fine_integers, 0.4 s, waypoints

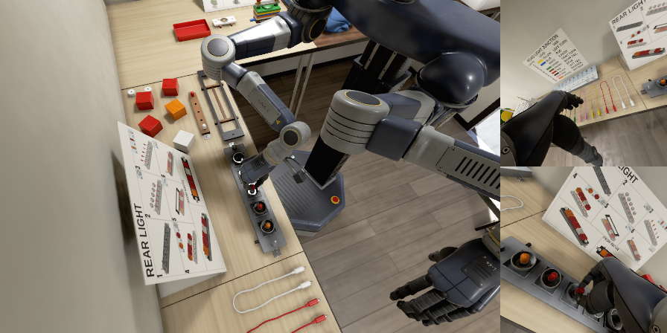R 453 29 60, 0 0 -100, 96 -29 0, 2, tips 15 34 124, 16 58 125, 7 45 63, -10 43 56, -22 42 51. L 401 439 299, 0 0 -100, -100 0 0, 96, tips 15 12 123, 21 -106 124, 4 -106 125, -13 -107 122, -28 -104 102. Base. Camera 693 272 792, -33 -36 -87, -79 61 4
45324,2919,5953,25269,18649,-19,201,1521,3435,12390,1591,5782,12518,684,4491,6254,-1037,4308,5606,-2196,4151,5091,40091,43857,29878,22204,-22212,-27,9600,1509,1199,12309,2107,-10566,12423,401,-10620,12530,-1251,-10690,12154,-2812,-10438,10221,0,0,0

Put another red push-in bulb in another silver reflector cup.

45492,3032,4957,25264,18650,-30,0,1744,4749,11983,1873,4438,12053,681,4490,6241,-1073,4262,5560,-2123,4062,5153,40092,43856,29867,22207,-22217,-53,9600,1509,1200,12309,2107,-10566,12423,400,-10620,12530,-1251,-10690,12154,-2812,-10438,10221,-7,-2,3
